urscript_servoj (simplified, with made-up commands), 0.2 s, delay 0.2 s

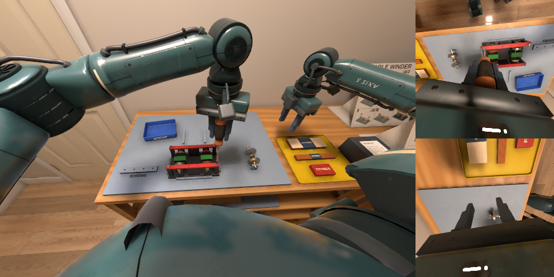R joints 79 83 -74 107 -90 95 -61, 389 -430 159, 0 0 -100, -100 8 0, 50. L joints 97 -10 -80 83 96 -100 -119, 349 -138 229, 0 1 -100, 54 84 0, 29. Torso joints 390. Base. Head -18 47. Camera 105 -25 497, 65 -21 -73, -31 -95 0
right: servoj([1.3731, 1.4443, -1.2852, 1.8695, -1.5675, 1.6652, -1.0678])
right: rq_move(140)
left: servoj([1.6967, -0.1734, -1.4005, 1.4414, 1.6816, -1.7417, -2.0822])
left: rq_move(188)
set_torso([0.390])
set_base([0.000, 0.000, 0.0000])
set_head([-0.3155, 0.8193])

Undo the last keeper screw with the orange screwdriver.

right: servoj([1.3711, 1.4434, -1.2869, 1.8682, -1.5689, 1.6619, -1.0685])
left: servoj([1.6892, -0.1654, -1.4217, 1.4532, 1.6798, -1.7146, -2.1829])
left: rq_move(255)
set_torso([0.391])
set_base([0.000, 0.000, -0.0001])
set_head([-0.3137, 0.8191])
